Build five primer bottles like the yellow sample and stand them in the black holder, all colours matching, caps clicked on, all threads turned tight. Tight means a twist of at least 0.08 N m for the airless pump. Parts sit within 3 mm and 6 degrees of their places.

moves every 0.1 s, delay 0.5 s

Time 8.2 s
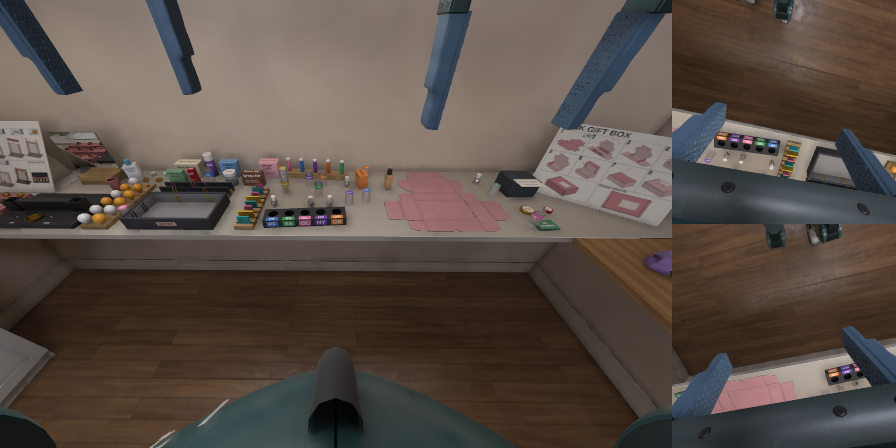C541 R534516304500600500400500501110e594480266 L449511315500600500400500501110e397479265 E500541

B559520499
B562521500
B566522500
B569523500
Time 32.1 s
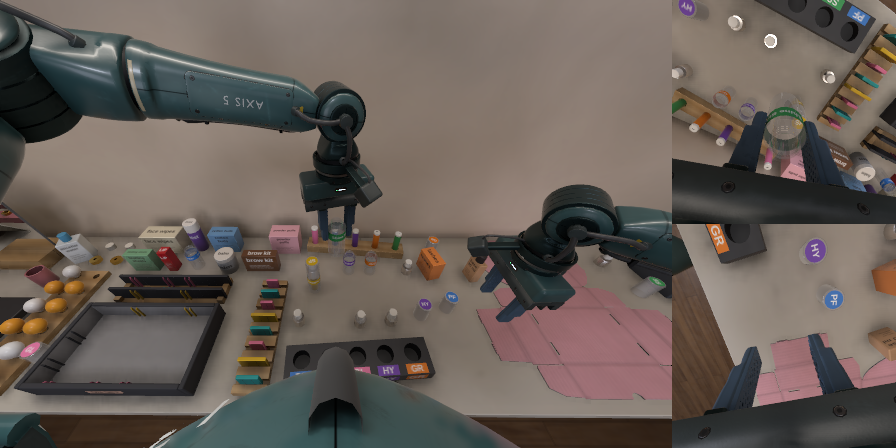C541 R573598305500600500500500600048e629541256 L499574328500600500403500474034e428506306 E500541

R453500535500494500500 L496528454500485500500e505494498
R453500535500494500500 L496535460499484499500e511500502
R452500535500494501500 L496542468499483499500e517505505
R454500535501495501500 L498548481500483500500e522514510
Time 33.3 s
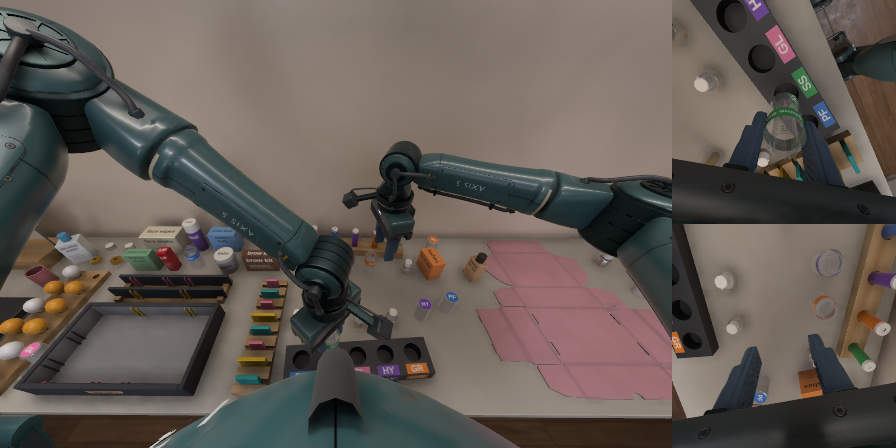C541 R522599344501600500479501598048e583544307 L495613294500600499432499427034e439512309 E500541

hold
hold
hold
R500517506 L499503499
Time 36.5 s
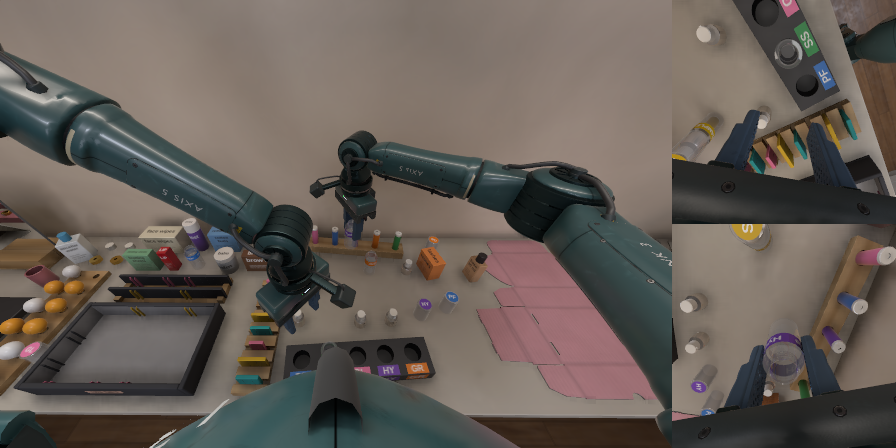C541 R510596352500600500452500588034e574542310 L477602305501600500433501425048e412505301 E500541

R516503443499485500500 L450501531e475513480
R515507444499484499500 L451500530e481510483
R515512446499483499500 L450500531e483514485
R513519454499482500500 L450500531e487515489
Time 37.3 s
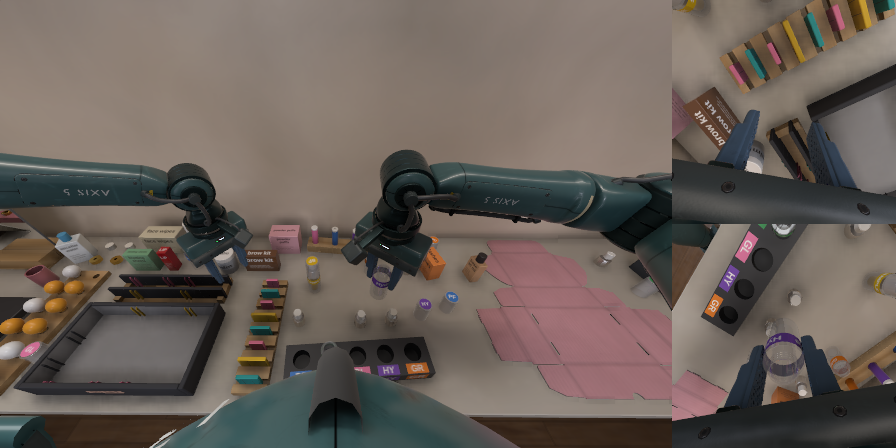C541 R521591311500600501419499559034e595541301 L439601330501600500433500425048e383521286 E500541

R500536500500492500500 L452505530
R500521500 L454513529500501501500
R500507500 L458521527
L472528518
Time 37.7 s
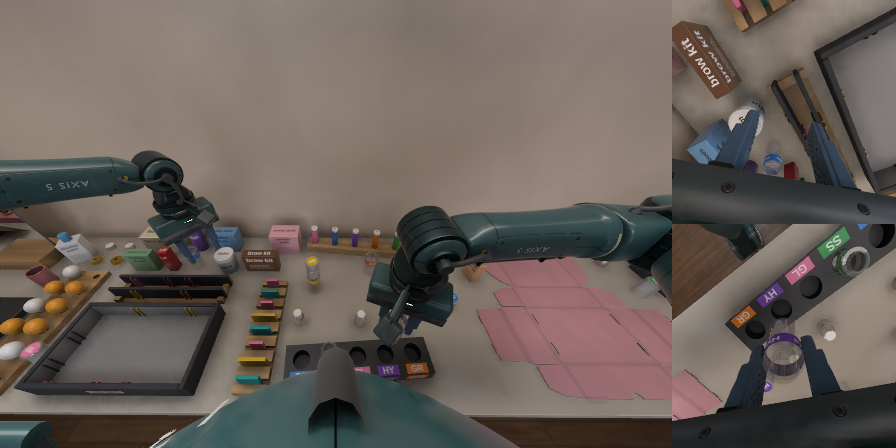C541 R525604296500600500405500531034e600550297 L416602345501600500433500425048e379527283 E500541

L486530509
R500500500 L497520503
hold
hold
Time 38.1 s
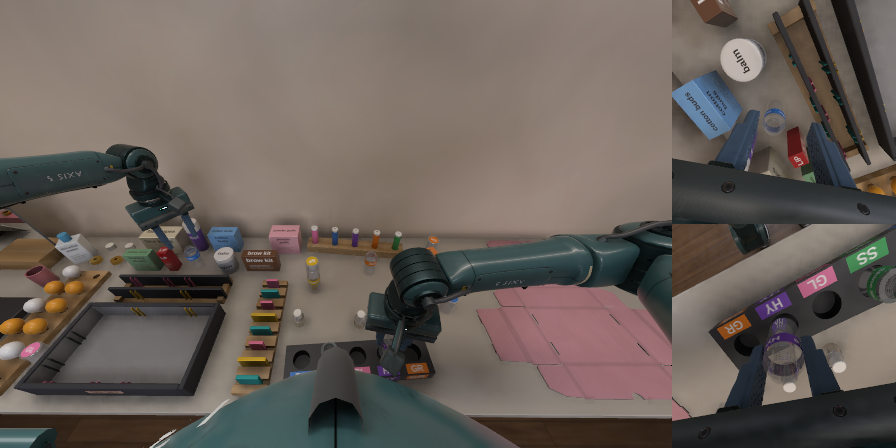C541 R525617295500600500402500521034e600555296 L396605358500600500433500426048e382532288 E500541

hold
R499504500 L505516504e507505507
R499508501 L509531508e515513515
R500509501 L507534506
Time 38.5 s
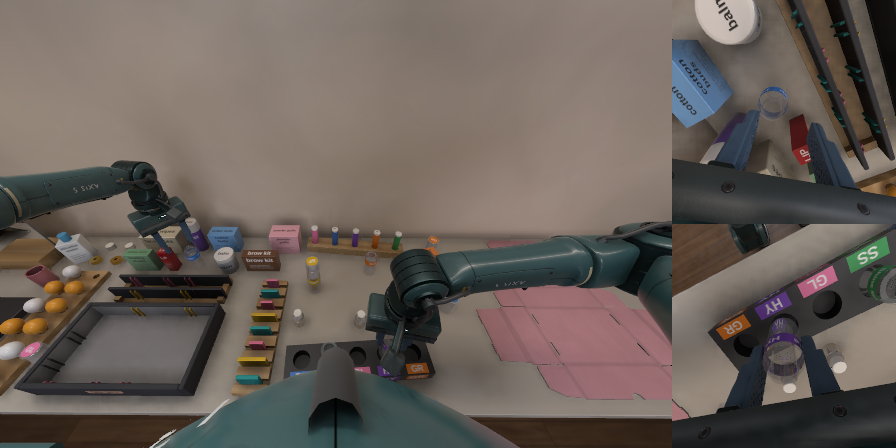C541 R525617295500600500402500521034e600555296 L391615362500600500433500426048e384537291 E500541

R500508501 L502526503
R500511500 L500515500
R500515500
R500518500
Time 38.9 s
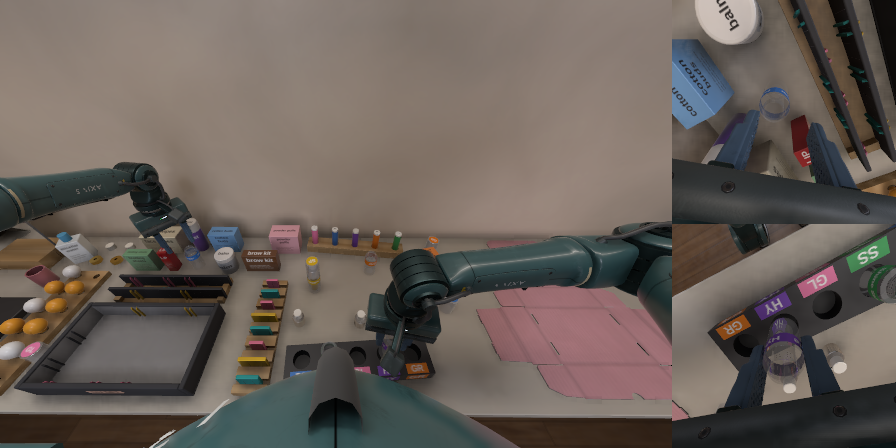C541 R525618295500600500402500521034e600556297 L392619363500600500433500426048e387539294 E500541

R500517500
R500511499
R500504500
hold
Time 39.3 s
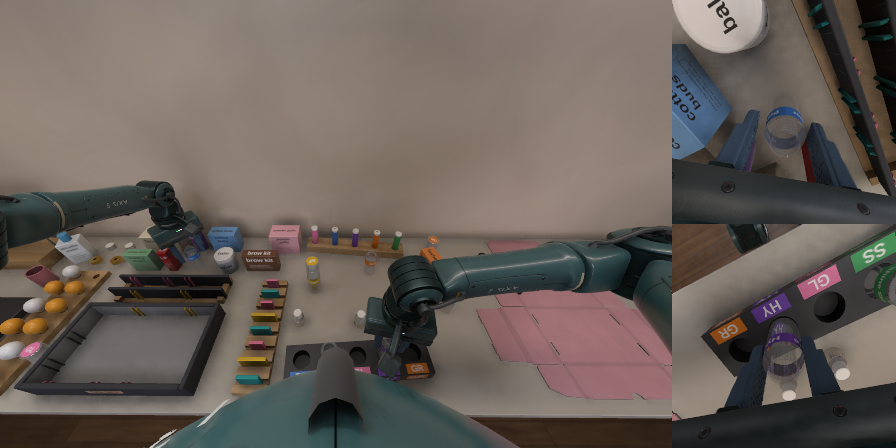C541 R525622296500600500402500521034e599558296 L393629364500600500433500426048e390543295 E500541

hold
R500501500500500500510 L500500500500500500483
R500501500500500500508
hold
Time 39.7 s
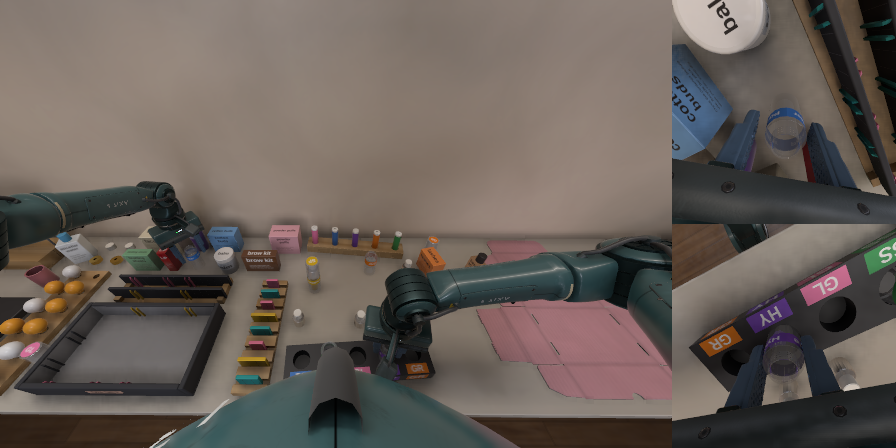C541 R525628296500600500402500521034e599560295 L393628364500600500433500426048e389543295 E500541

hold
hold
hold
R500491500 L500492500500500500497
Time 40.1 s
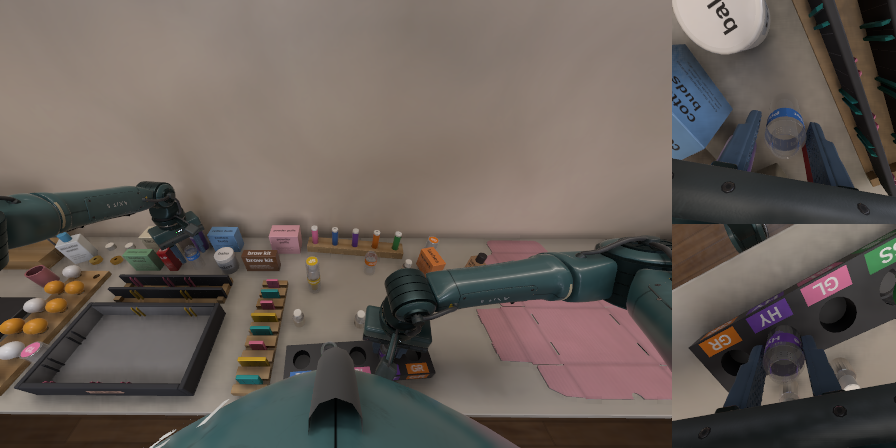C541 R525628296500600500402500521042e599560295 L393628364500600500433500426036e389543295 E500541

R500477500 L500477500
R500463502501499500500 L500461500
R501453504502497499500e503473506 L500451500
R505455515502496499500e503469504 L501447499
R509464531502495499500e508475499 L503446498
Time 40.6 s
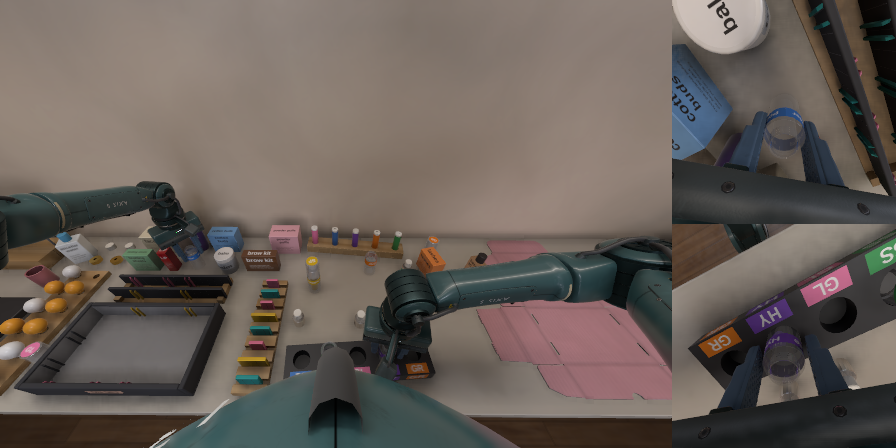C541 R525628295500600500402500521042e599560295 L393628364500600500433500426034e389543295 E500541

R512476544502495500500e508481496 L511451492
R513486551503496500500e507488496 L524461482
R514493552503496500491 L534475473
R514497553502496500500 L540485469
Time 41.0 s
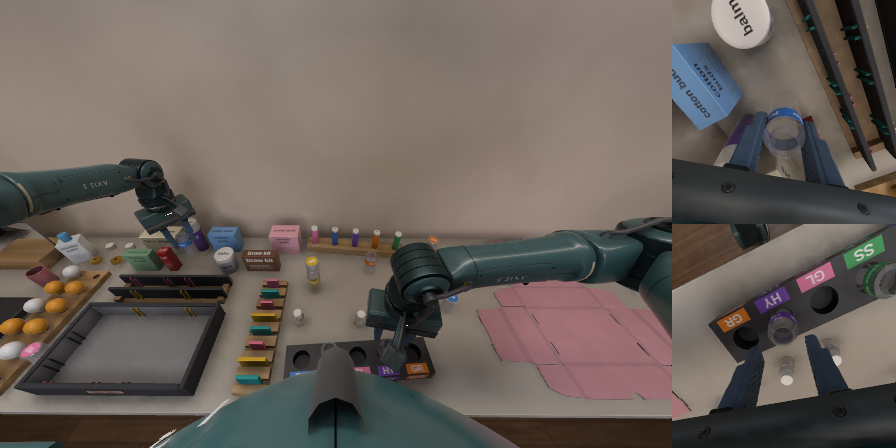C541 R525612297501600502402500518042e600553297 L393611364500600500433500426034e386536293 E500541

R514499554502496499500 L543493467
R514500554503496499500 L544498466e494493489
R514500555503496500500 L544500465e497493493
R514500554503496500500 L544500466e499494496
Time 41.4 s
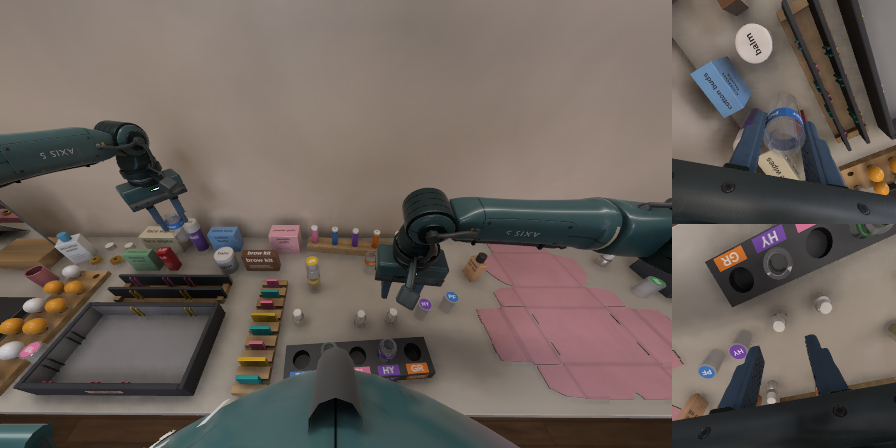C541 R530602315501600505401500512042e603544296 L400592359499600501433500426034e382526287 E500541

R514500553503497500500 L544501467e501495500
R514502553503497500500 L544501466e503495503
R514505554503496500500 L545500466e506493506
R513511552503495500500 L544500466e510492510
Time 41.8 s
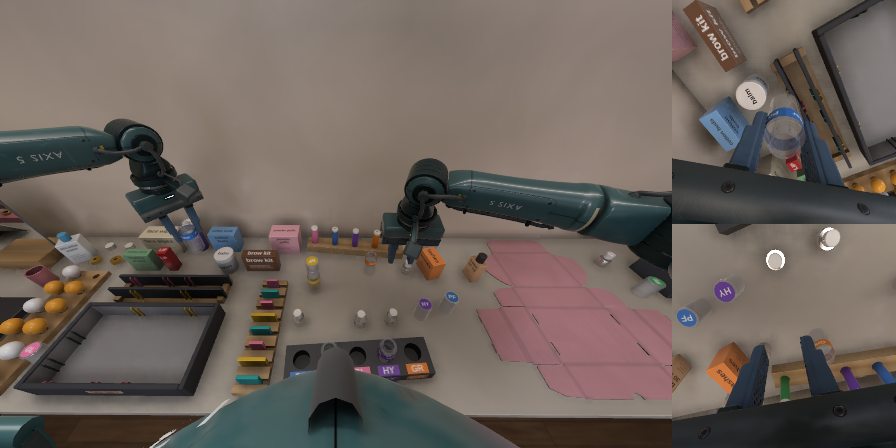C541 R537602338501600508400500506033e602543297 L417589344499600501433500426034e379522281 E500541

R510518542504496500500 L544500466e513491513
R506525525504497500500 L544500466500500499500e516490515
R502524511502497499500 L544500466e521489518
R500513503 L543500466e525489521
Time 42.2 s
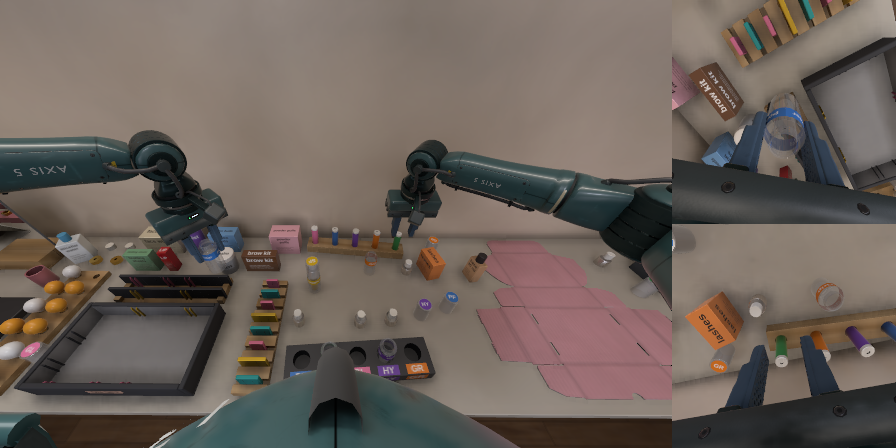C541 R543603360500599510400500502033e597543300 L435590329499600500433500426034e379520281 E500541

R499504500 L544502466e531489524
R500500500501500500500 L544506466e537491526
R500500500 L541514469e540497527
L537524471e543503528
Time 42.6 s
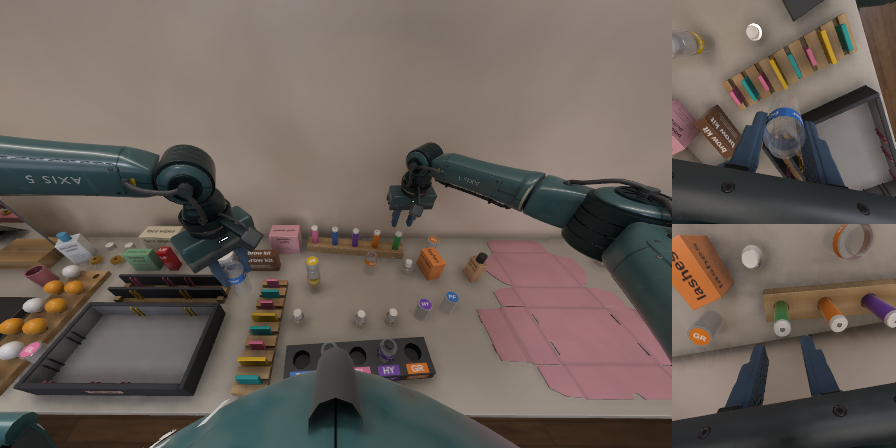C541 R547611375499599514400500495033e588548305 L455589313499600501433500426034e387514288 E500541

L527536479e538513525
L514547489e527524521
L504549497e516529516
L500541501e509525511
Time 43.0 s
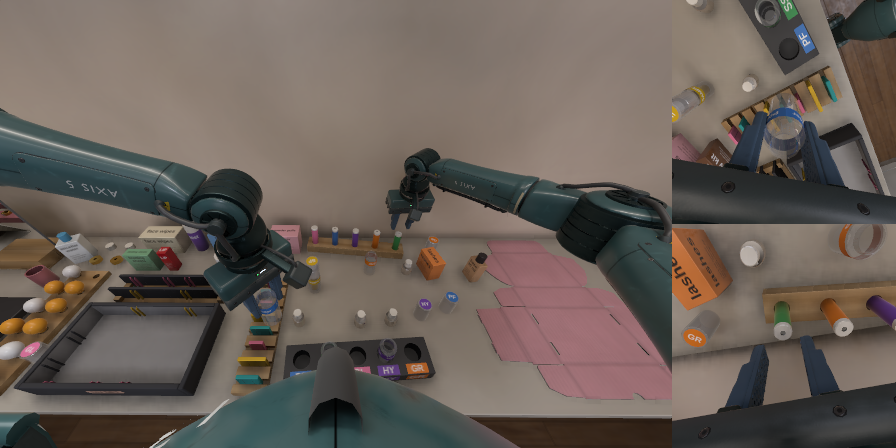C541 R547612375500599515400500495033e588548305 L473592298499600500433500426034e402511299 E500541

L499526500
L499512500
hold
hold
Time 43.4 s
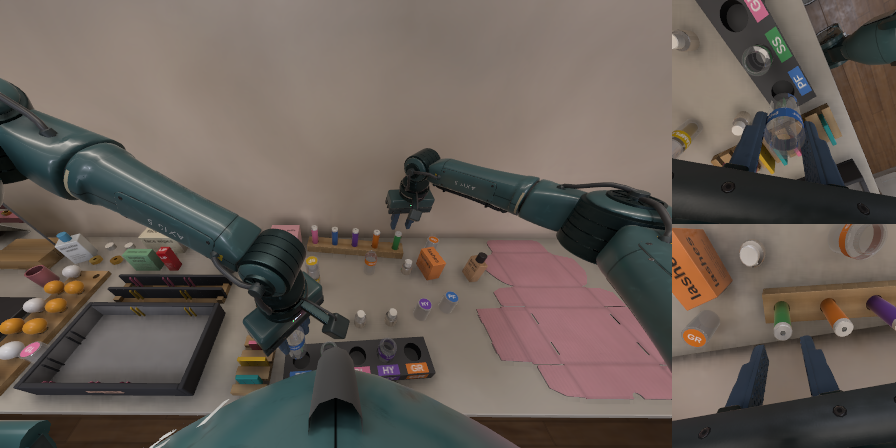C541 R547612375500599515400500495033e588548305 L480610292499600499433499426034e415519308 E500541

hold
R500510498 L501502501501500500500
R500520497 L501504502
R500521497 L500506502
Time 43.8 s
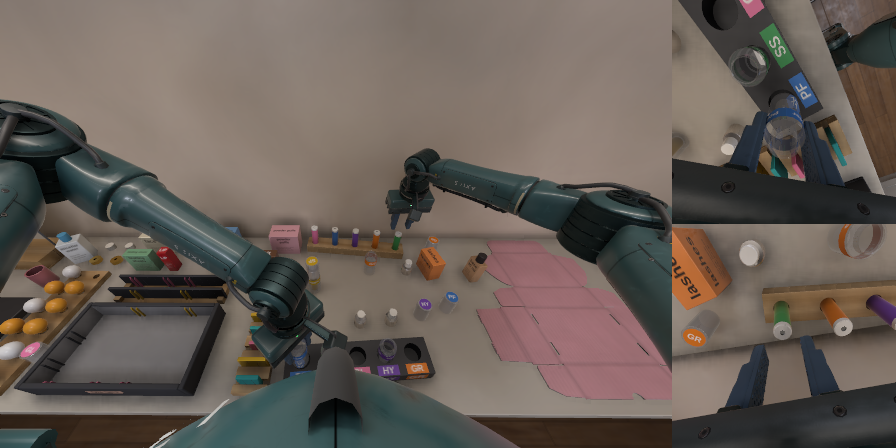C541 R547612375500599515400500495033e588548305 L480617292500600500433500426034e417524309 E500541

R500514499 L500507501
R500506500 L500511500
L500516500
L500518500
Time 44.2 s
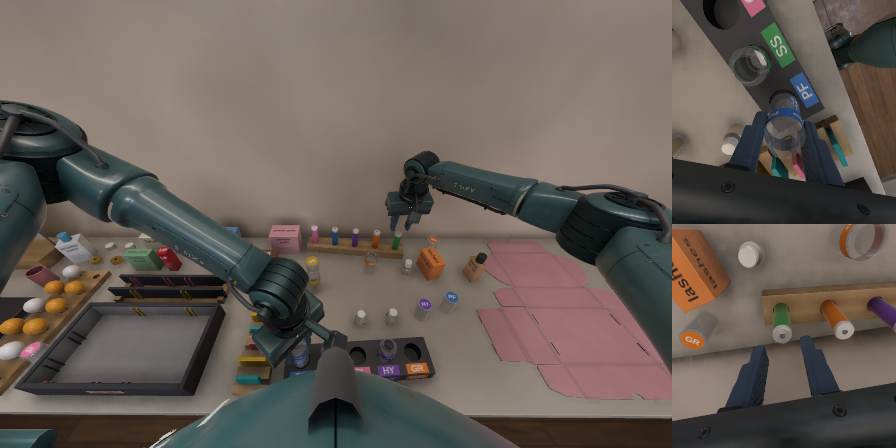C541 R547616375500599515400500495033e588550305 L480618293500600500433500426034e417525309 E500541

L499517500
L499511500
hold
hold
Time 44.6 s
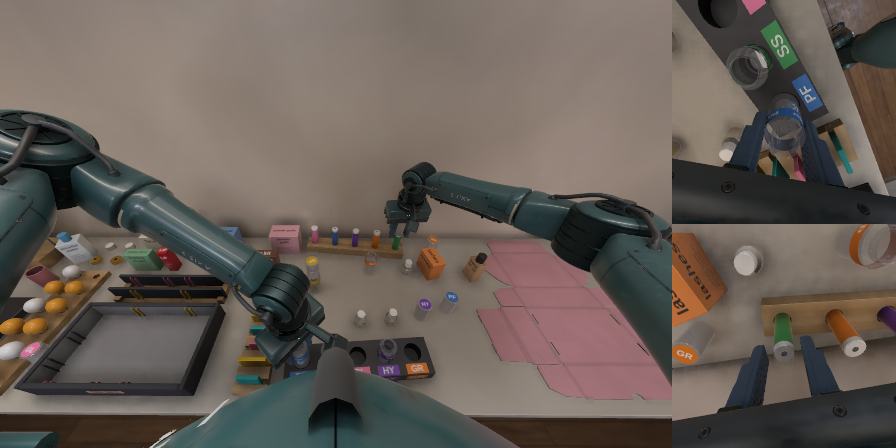C541 R547620374500599515400500495033e588552304 L480622293500600500433500426034e418528310 E500541

hold
R500500500500500500482 L500501500500500500508
hold
hold
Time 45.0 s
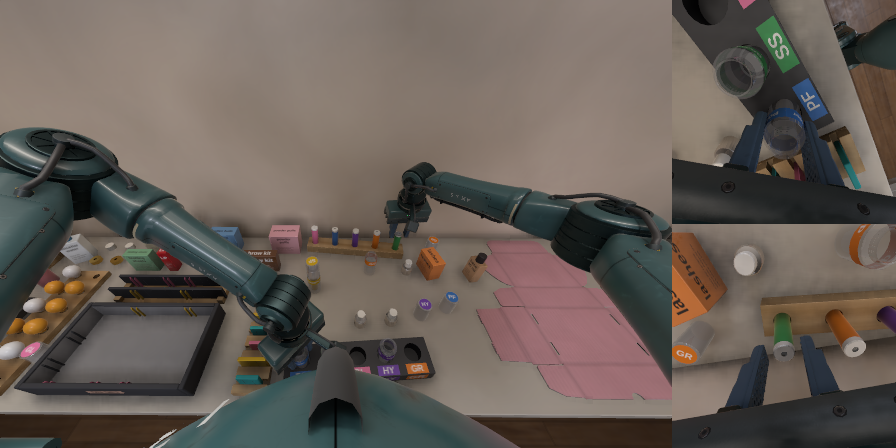C541 R547620374500599515400500495033e588552304 L480627293500600500433500426034e419531311 E500541

hold
hold
hold
R500492500 L500492500
R500476500 L501477500
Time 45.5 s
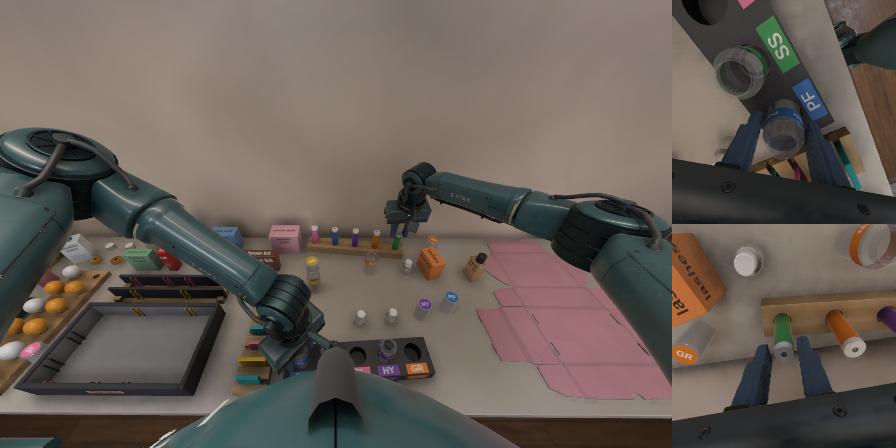C541 R547620374500599515400500495019e588552304 L480627293500600500433500426042e419531311 E500541

R500459500 L500462502500497500500e491471493
R500449500 L498453504500492500500e486466489
R499446498 L494454515500488500500e479470485
R496446494 L488464530500486500500e474481484
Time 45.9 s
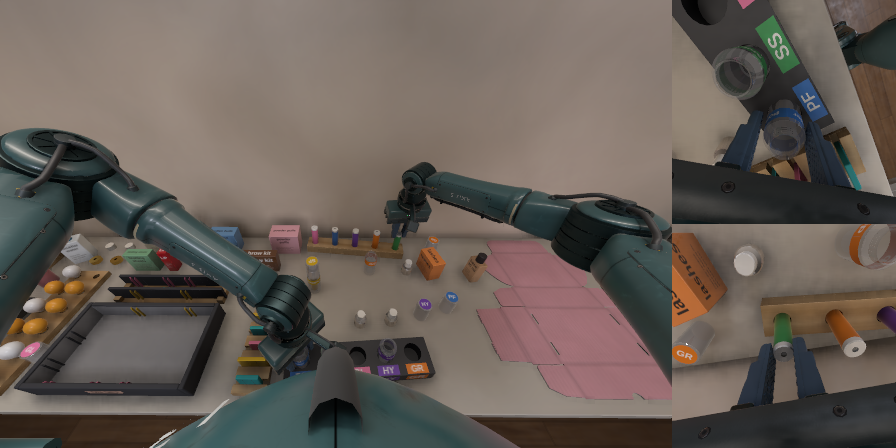C541 R547620374500599515400500495019e588552304 L480627293500600500433500426042e419531311 E500541

R490453484 L483476543499486500500e474490485
R481466470 L480487549499487500500e480498489
R474479459 L478494552500488500500e484503492
R471488455 L478498551500489500500e489505495
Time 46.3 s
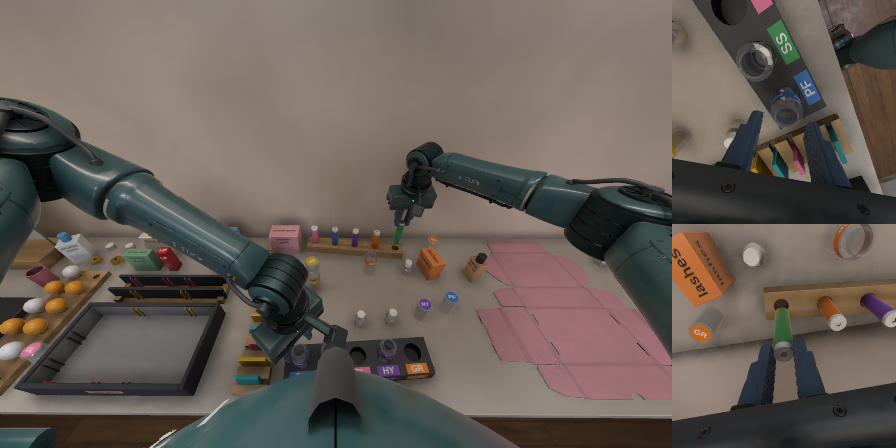C541 R547606374500599515400500495019e590545304 L479613294500600501437501423042e415521308 E500541

R470495453 L479500551500490500500
R470499452 L479501552500489500500
R469501451 L481500548501489500500
R469502452 L483500540501491501500
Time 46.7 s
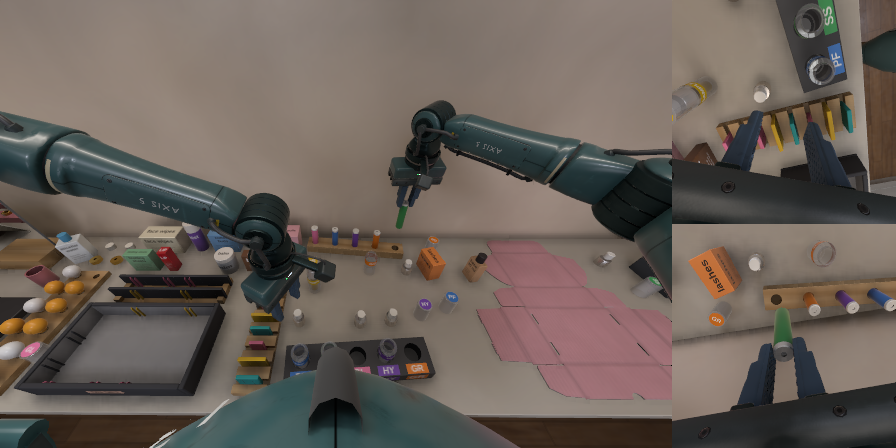C541 R541585365500599516400500495019e593535302 L473601313500600500455500411042e403517301 E500541

R469502451 L489500527501494501500
R470501452 L496500512
R469501451e482494509 L499500503
R469501452
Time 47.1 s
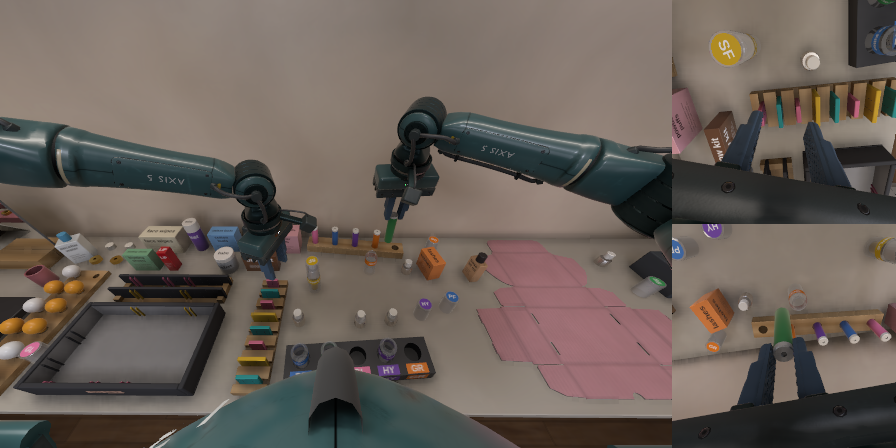C541 R529582346500599516400501495019e594534302 L464601334501600499470499405042e402520301 E500541

R469502452 L500501500500500500500
R470504453
R471510454
R473519457 L500499499
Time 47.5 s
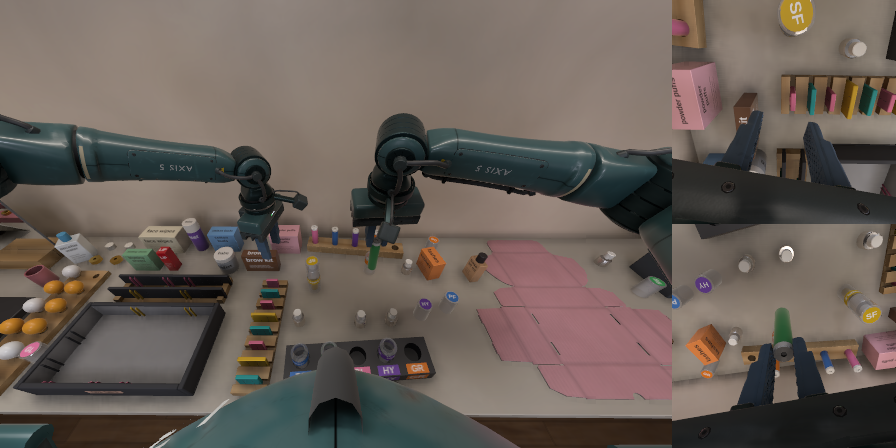C541 R516582326500599516400501495019e588533305 L461601344500600500477500403042e403521302 E500541

R479526467
R488530482 L500500500
R496525494
R500514499
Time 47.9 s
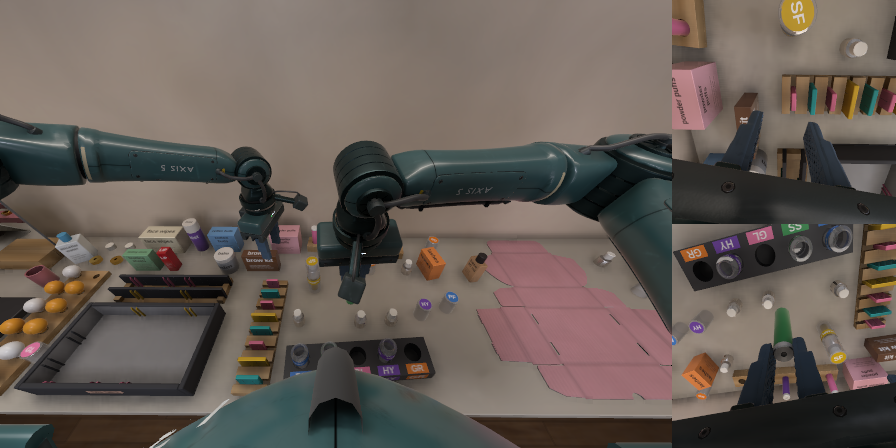C541 R502584306500599516400501495019e574532310 L461601344500600500477500403042e403521302 E500541

L500500500
hold
hold
R499501501
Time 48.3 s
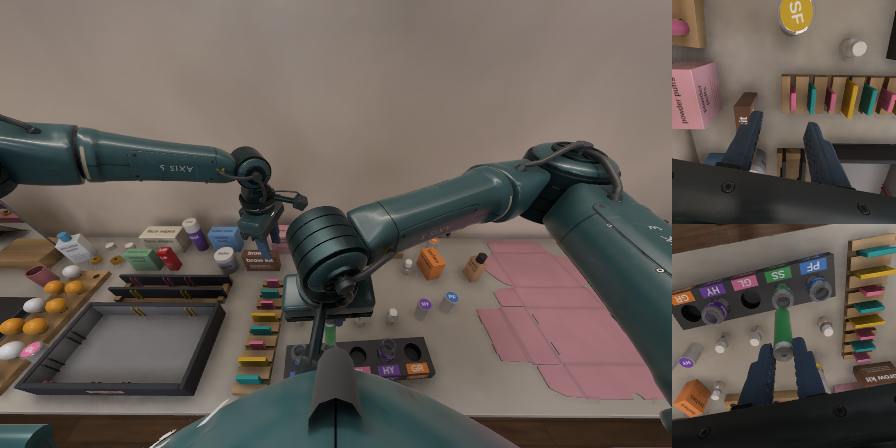C541 R495595294500599515400501495019e565538312 L461601344500600500477500403042e403521302 E500541

R499503501
R499505500
R500506500
R500507500
R500506500
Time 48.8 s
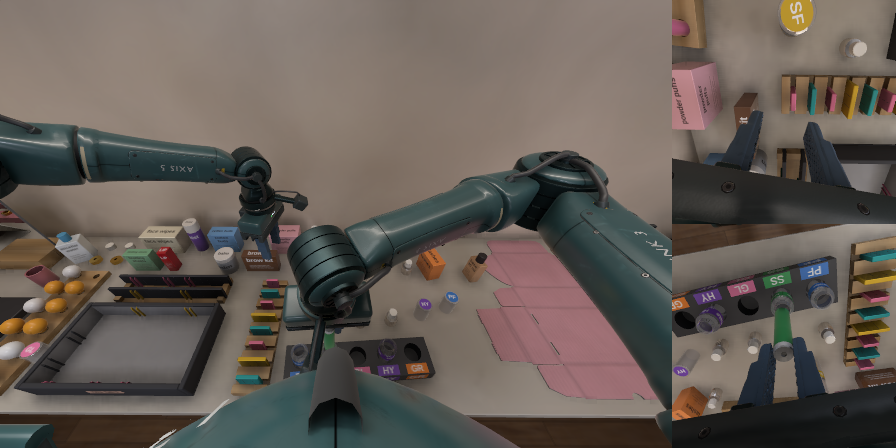C541 R495597294500599515400500495019e566539312 L461601344500600500477500403042e403521302 E500541

R500504500
hold
hold
hold
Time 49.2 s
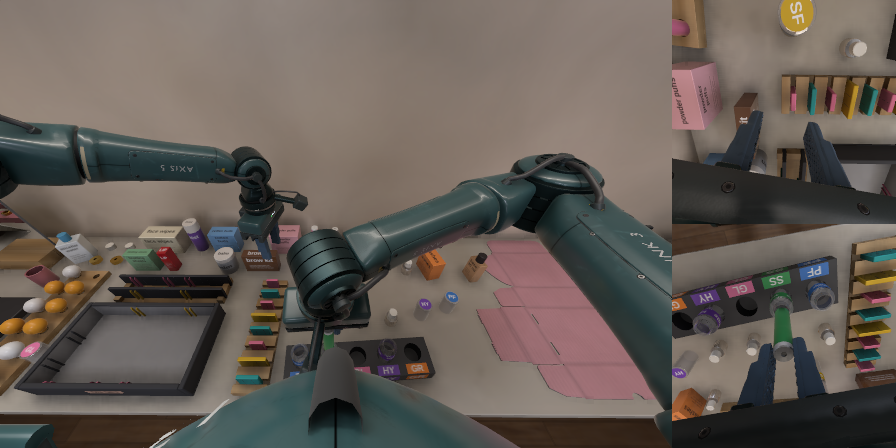C541 R495598295500599515400500495019e565540312 L461601344500600500477500403042e403521302 E500541

R500514500
R500528500
R500535500
R500534500
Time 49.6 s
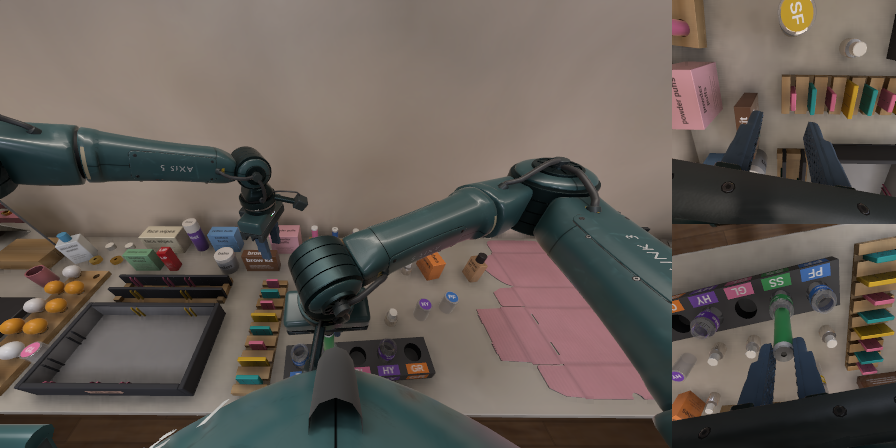C541 R495600295500599515400500495019e565541312 L461601344500600500477500403042e403521302 E500541

R500526500
R500516500
R500508500
R500503500500500500510
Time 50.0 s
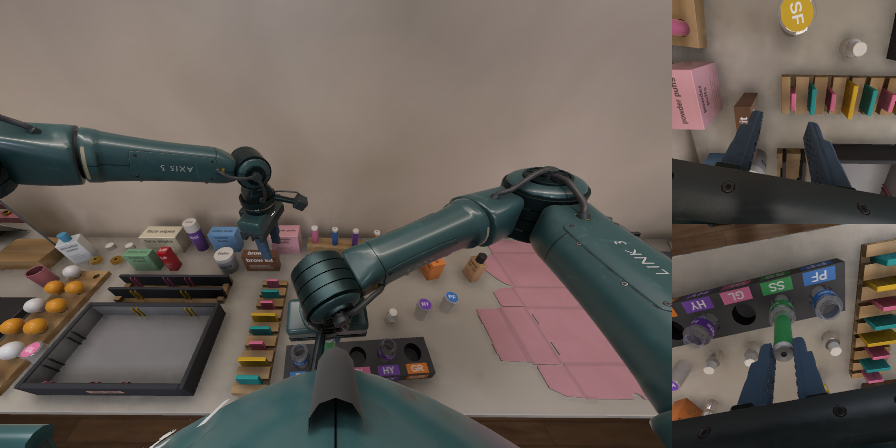C541 R495610295500599515400500495019e565546312 L461601344500600500477500403042e403521302 E500541

R500500500500500500509
hold
R500500500
R500498500
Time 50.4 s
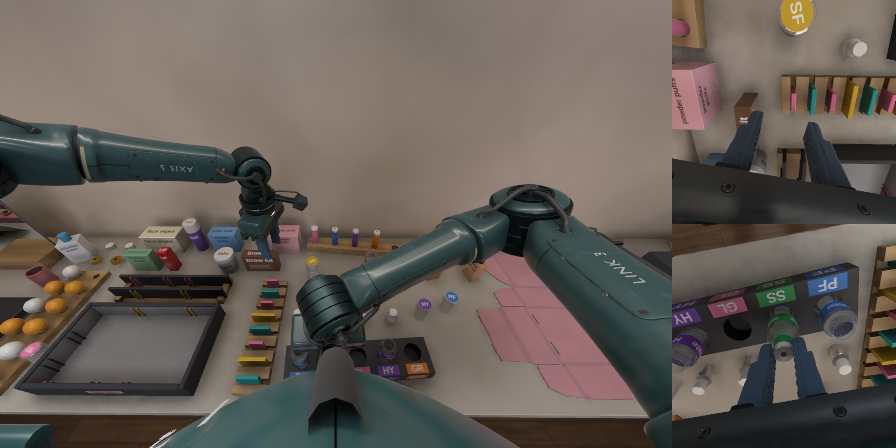C541 R495618295500599515400500495019e565551311 L461601344500600500477500403042e403521302 E500541

R502484501499500500500
R506470503 L502500500500501500500
R520466510498501500500 L512500502500506501500
R535470518497501500500 L524500505501512503500
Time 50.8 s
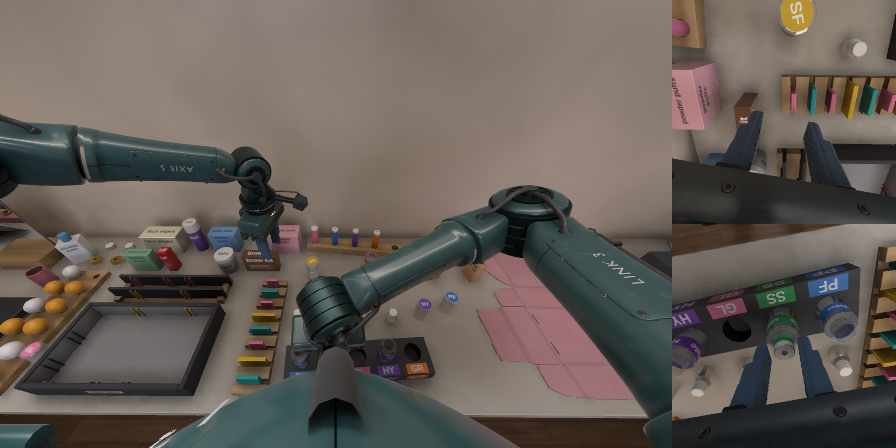C541 R495618295500599515400500495028e565551311 L461601344500600500477500403042e403521302 E500541

R545480524497500500500 L531500507501515504500
R549489527 L534499508501517504500
R549496527498500499500 L533499508502517503500e534498512
R550498528498500499500 L533500507502517503506
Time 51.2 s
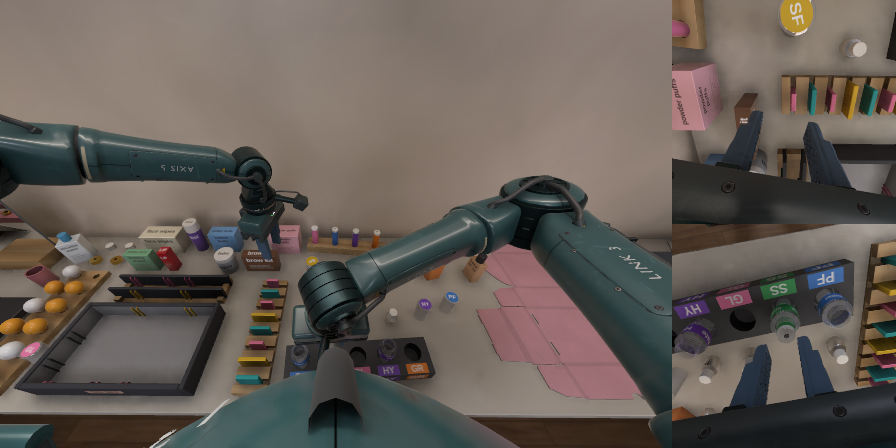C541 R499608296500599514400500495028e570545311 L463601344500600500474500404042e405521304 E500541

R550500527498500500500 L534500507502517503500
R551500528498500500500 L534500508503517503500
R550500528498500499500 L534500508503517503500
R550500527498500499500 L534499508503517503500
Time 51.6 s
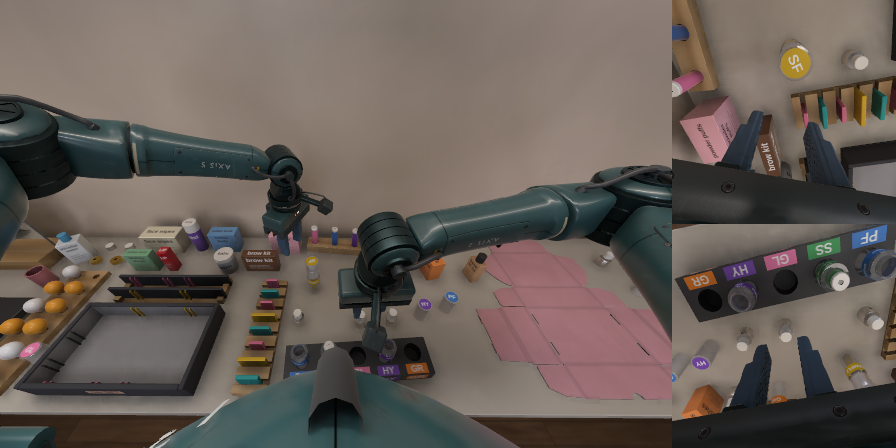C541 R518602307500599510400500495028e593540303 L476601347495600503452500412042e418521309 E500541

R550500527498500500500 L536500508503517503500
R551500528498500500500 L539500509503517503500
R550500528498500499500 L540502509503517502500
R550500527498500499500e511497486 L539503509504517502500
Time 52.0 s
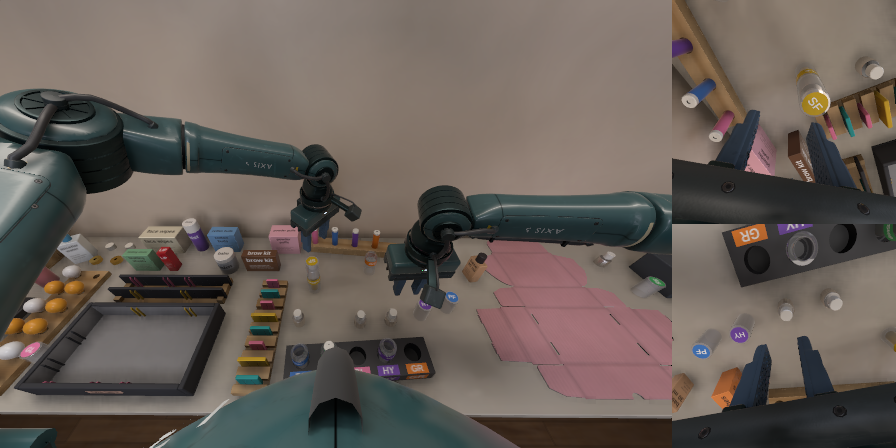C541 R540602318500600507400500495028e610539289 L490601350491599508432500427048e432523312 E500541

R550500527498500499500e507496489 L534506508504517502500
R549500527 L530507507504517501500
R543500524498500500500 L525510506504517501500
R532500518 L520512506504517501500
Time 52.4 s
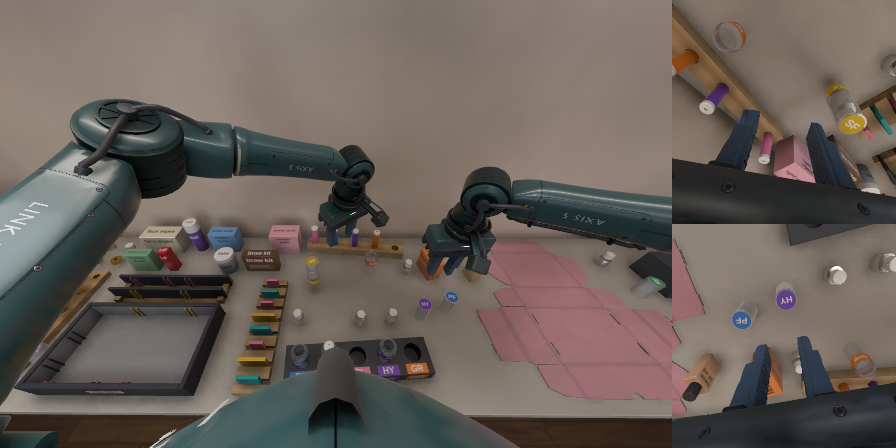C541 R561602329499600504400500495028e618539279 L506601353490598515416499446048e447526313 E500541

R518499510 L515514505504517501500
L511516503504516501500
L506518502503513500500
R500500500500500499500 L503520501502509500500
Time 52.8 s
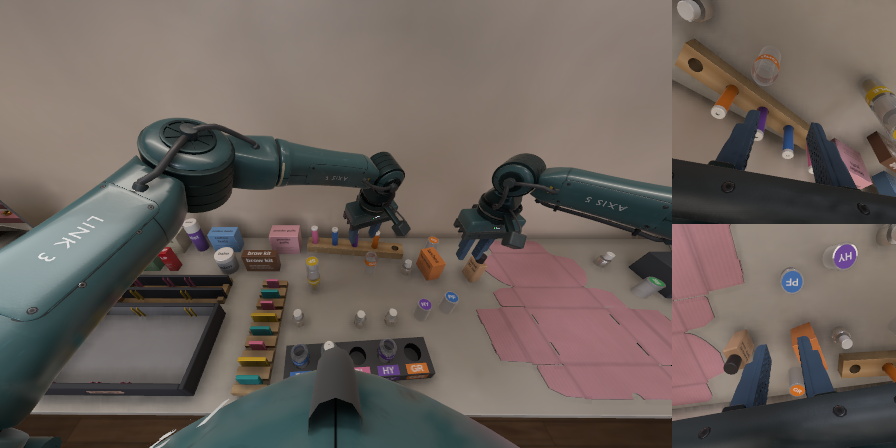C541 R581602340499600500400499495028e620539276 L519605356493597522405500469048e458530311 E500541

L501513501
L501505500
L500500500500500500500
hold
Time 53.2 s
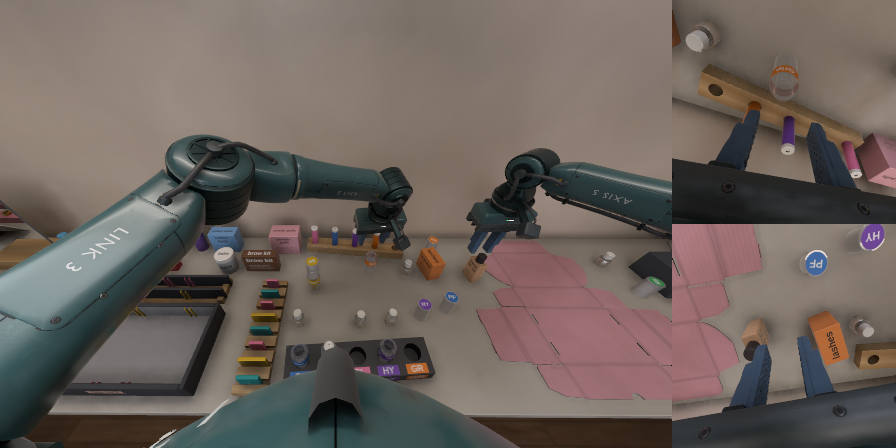C541 R586602342499600500400499495028e620539276 L524610357497596528401500489048e461533311 E500541

L500503500
L501517498
L503531496
L502533496
L500525499
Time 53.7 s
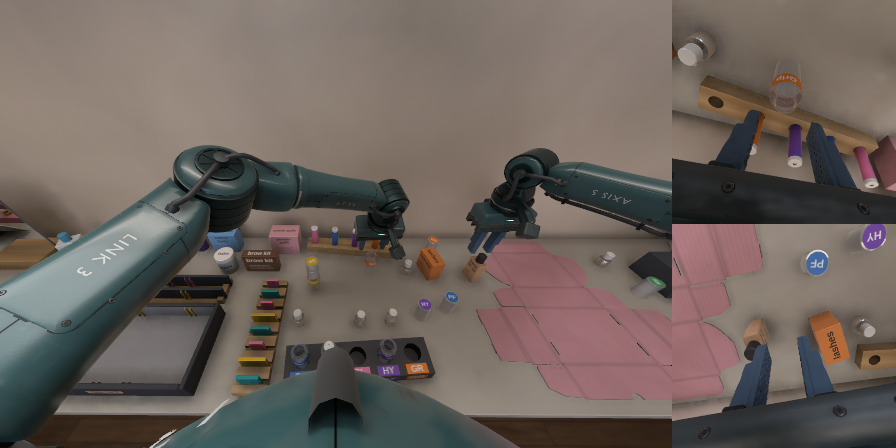C541 R586602342500600500400500495028e620539276 L525615357499596529400500495048e461537311 E500541

L500514500
hold
hold
L500500499500500500483
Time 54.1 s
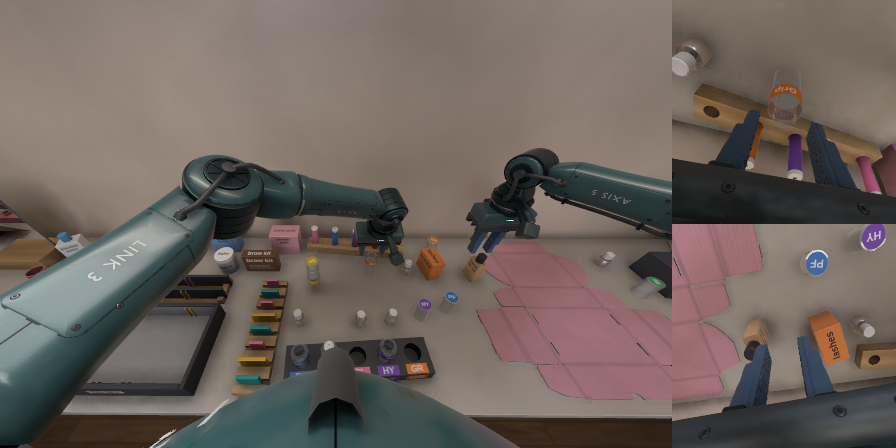C541 R586602342500600500400500495028e620539276 L526623356498596529400500495048e464543310 E500541

hold
hold
hold
L500497500
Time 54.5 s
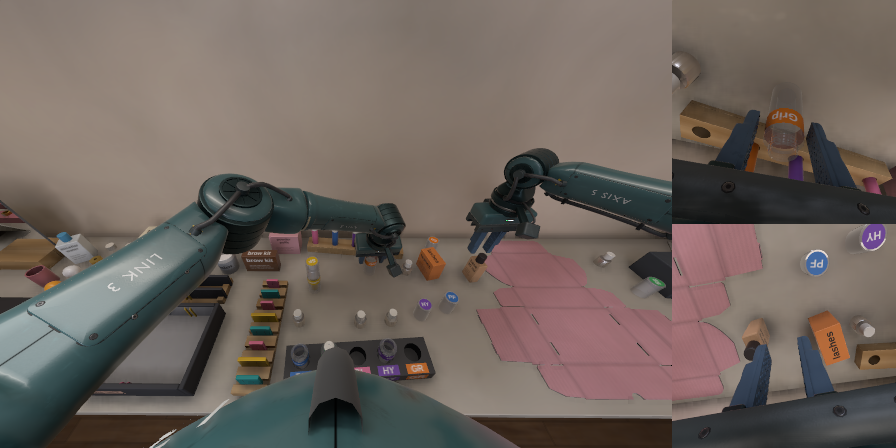C541 R586602342500600500400500495028e620539276 L526628356499596529400500495048e464545310 E500541

L500483500
L500466500
L500452501
L500446500500501500500
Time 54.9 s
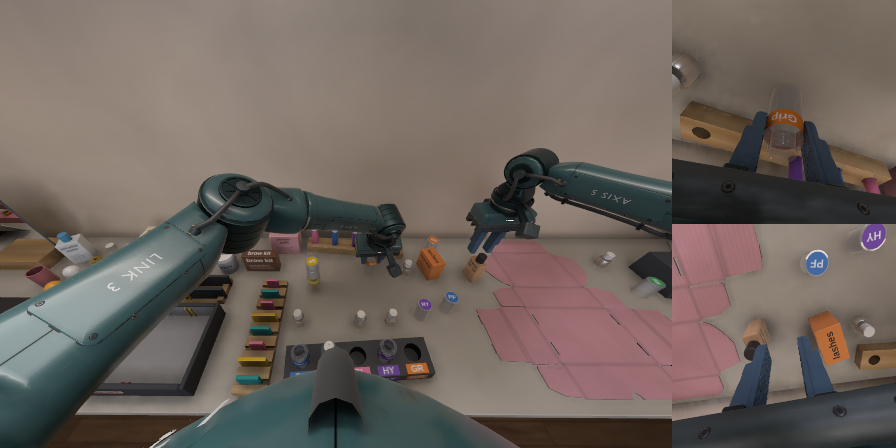C541 R586602342500600500400500495028e620539276 L526628356499596529400500495034e464545310 E500541

L501446499500506500500
L502452495500512500500
L505463486500516500500
L508472475500518500500
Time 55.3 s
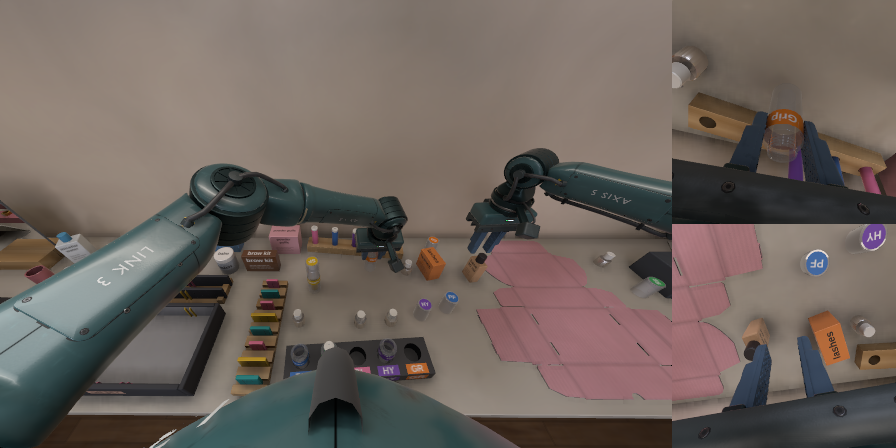C541 R586602342500600500400500495028e620539276 L526619356499596529400500495034e462537311 E500541

L512480461499519500500
L513486451499519500500
L515492445500518500500
L515497443500517500500
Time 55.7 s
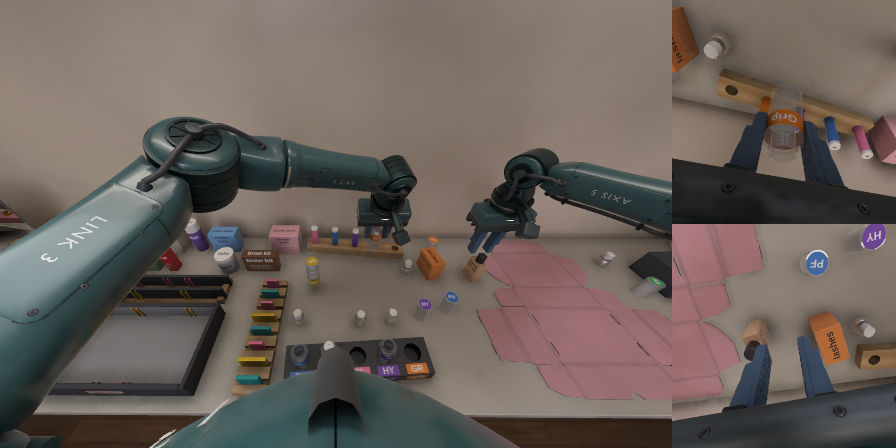C541 R586602342500600500400500495028e620539276 L526598355502595530400500506034e456525311 E500541

L516501442500516500500
L516503443499516500500
L515507444499517500500
L514512448500518501500
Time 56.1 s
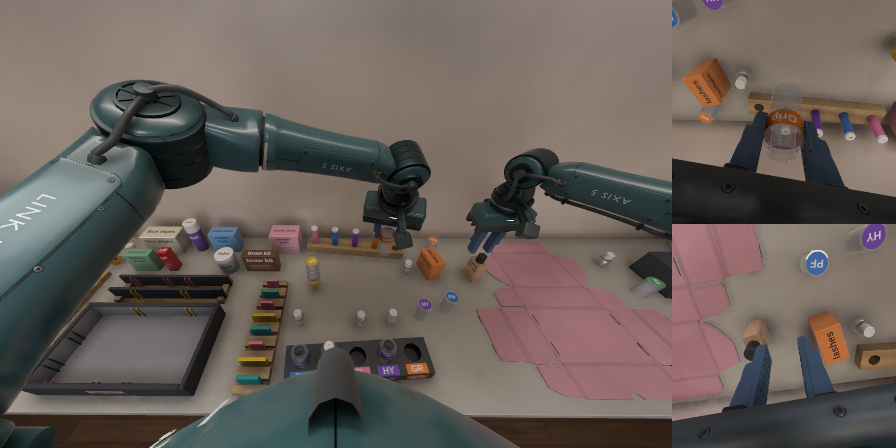C541 R586602342500600500400500495028e620539276 L530590340509595528405500530034e453520311 E500541

L511519458500519501500
L509526469500520500500
L505537483499520500500
L502545492499518500500
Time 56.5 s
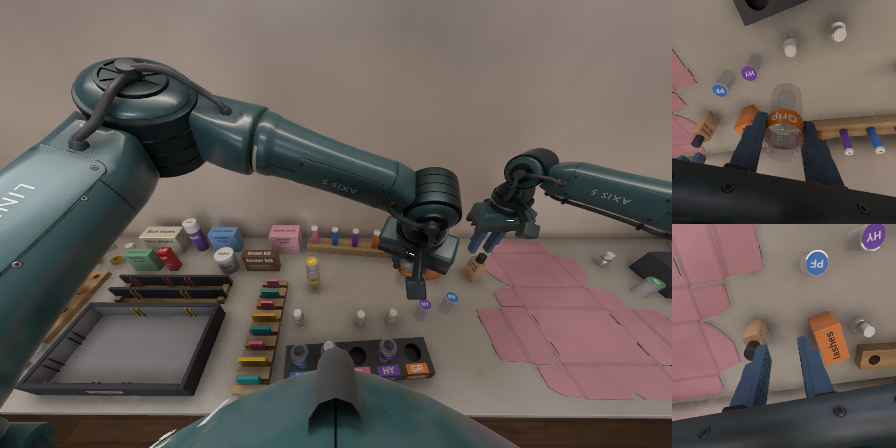C541 R586602342500600500400500495028e620539276 L536590313517595525416500555034e456516309 E500541

L500544499500511500500
L500537500
R500500500 L500521500500501500500
L500508500
